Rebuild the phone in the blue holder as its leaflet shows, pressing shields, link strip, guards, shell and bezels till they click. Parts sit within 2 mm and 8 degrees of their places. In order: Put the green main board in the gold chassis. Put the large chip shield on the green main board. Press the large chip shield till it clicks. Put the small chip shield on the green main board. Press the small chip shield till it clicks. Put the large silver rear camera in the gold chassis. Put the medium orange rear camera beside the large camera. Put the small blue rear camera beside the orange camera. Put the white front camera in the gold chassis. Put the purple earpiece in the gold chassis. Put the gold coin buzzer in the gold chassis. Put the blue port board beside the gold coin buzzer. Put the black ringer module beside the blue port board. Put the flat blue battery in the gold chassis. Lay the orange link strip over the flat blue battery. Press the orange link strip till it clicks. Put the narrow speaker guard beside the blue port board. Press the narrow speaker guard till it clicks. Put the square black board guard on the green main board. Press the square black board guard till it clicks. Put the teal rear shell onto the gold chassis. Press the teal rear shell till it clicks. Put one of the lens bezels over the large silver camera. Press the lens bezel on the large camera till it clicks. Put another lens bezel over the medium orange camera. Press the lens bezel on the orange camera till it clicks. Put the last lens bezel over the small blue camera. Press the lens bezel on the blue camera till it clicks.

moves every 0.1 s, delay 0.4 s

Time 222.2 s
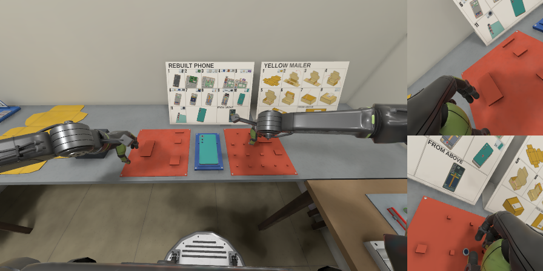C546 R559616353501600503535497594010t517529607i518565608m507543575r490540566l479539560e612541291 L434607327501600500501500400054t515488625i523418626m507419625r490459566l478461560e373547256

R500499499
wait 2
R501508498
R501516498499501501500
R501517499
R500512499500500500500
R500508499
R500504499
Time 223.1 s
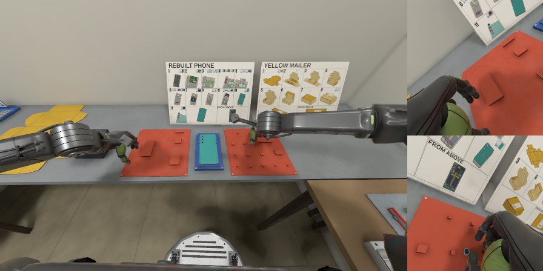C546 R559618352501600502535497594010t517529607i518565608m507543575r490540566l479539560e611543292 L434607326501600500501500400054t515488625i523418626m507419625r490459566l478461560e373547256

hold
R501500500
hold
hold
Rt500505500i500495500
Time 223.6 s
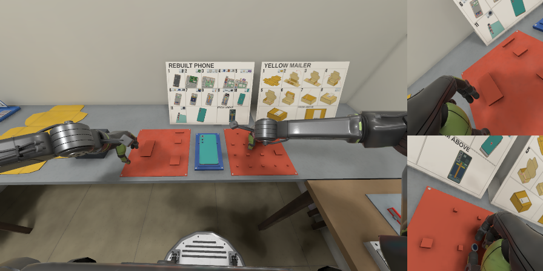C546 R559623352501600502536498593010t517529607i518565608m507543575r490540566l479539560e611545293 L434607326501600500501500400054t515488625i523418626m507419625r490459566l478461560e373547256

hold
Ri500495500
Ri501495500
Ri501495500
Rt500501500i500495500
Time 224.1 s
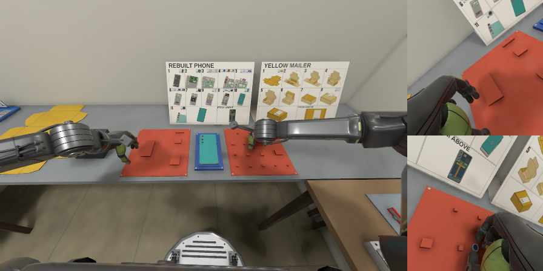C546 R559624352501600502536498593005t517533607i518562608m507543575r490540566l479539560e611545293 L434607326501600500501500400054t515488625i523418626m507419625r490459566l478461560e373547256

Rt500500498i500498498m500500499r500500499l500500499
Rm500500497r500500497l500500498
Rt501504498i501497498l500500497
Rt501504499m500500497r500500497
Rm500500497r500501498l500501498
